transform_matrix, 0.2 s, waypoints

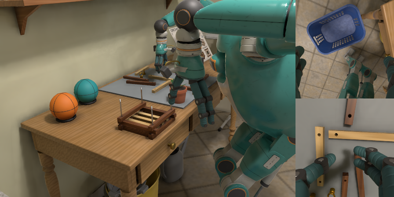R 394 -357 95, -1 0 -100, 40 92 0, 29, tips 0 -24 145, 12 23 147, -12 23 147. L 310 424 219, 0 -1 -100, 56 -83 1, 126, tips 0 75 145, 12 -74 147, -12 -74 147. Base. Camera 359 1049 514, 8 -92 -39, -100 -7 -5
right matrix: -0.917 0.400 -0.008 0.394 0.400 0.917 0.004 -0.357 0.009 0.001 -1.000 0.095; gripper: 0.029; thumb: 0.000 -0.024 0.145; index: 0.012 0.023 0.147; middle: -0.012 0.023 0.147
left matrix: 0.828 0.560 0.002 0.310 0.560 -0.828 -0.006 0.424 -0.002 0.006 -1.000 0.219; gripper: 0.126; thumb: 0.000 0.075 0.145; index: 0.012 -0.074 0.147; middle: -0.012 -0.074 0.147
base: 0.000 0.000 0.000

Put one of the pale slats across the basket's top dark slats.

right matrix: -0.873 0.488 -0.006 0.391 0.488 0.873 -0.004 -0.406 0.004 -0.006 -1.000 0.087
left matrix: 0.828 0.560 0.002 0.310 0.560 -0.828 -0.005 0.424 -0.001 0.005 -1.000 0.219
